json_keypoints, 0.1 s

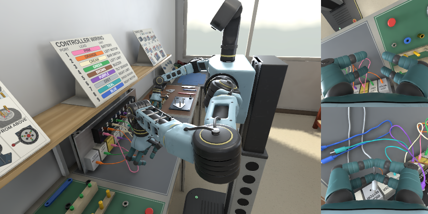R 467 -194 98, 3 47 -88, 19 87 46, 0, tips 19 -5 108, 19 5 108, -19 7 109, -19 -6 109. L 328 328 172, 0 0 -100, 39 92 0, 26, tips 19 21 109, 19 -21 109, -19 -21 109, -19 21 109. Base. Camera 104 810 660, 27 -86 -44, -96 -28 -4
{"right": {"points": [462.5, -250.1, 203.8, 464.7, -202.8, 93.1, 468.5, -185.5, 102.3], "thumb": [18.6, -5.1, 107.6], "index": [18.6, 4.9, 108.0], "middle": [-18.6, 6.8, 109.0], "ring": [-18.6, -6.2, 109.0]}, "left": {"points": [327.4, 328.8, 292.2, 336.8, 349.7, 172.2, 318.9, 307.0, 172.2], "thumb": [18.6, 21.2, 108.7], "index": [18.6, -21.3, 109.2], "middle": [-18.6, -20.9, 109.0], "ring": [-18.6, 21.2, 108.9]}, "base": [0.0, 0.0, 0.000]}

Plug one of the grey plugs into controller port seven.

{"right": {"points": [462.3, -223.7, 199.0, 463.9, -133.9, 118.9, 465.2, -121.9, 134.8], "thumb": [18.6, 2.9, 100.6], "index": [18.6, -8.1, 96.1], "middle": [-18.6, -8.2, 95.0], "ring": [-18.6, 8.8, 95.0]}, "left": {"points": [328.5, 329.2, 291.7, 337.7, 350.2, 171.7, 319.8, 307.3, 171.8], "thumb": [18.6, 21.3, 108.5], "index": [18.6, -21.2, 108.6], "middle": [-18.6, -20.5, 109.1], "ring": [-18.6, 20.8, 109.0]}, "base": [0.0, 0.1, 0.000]}
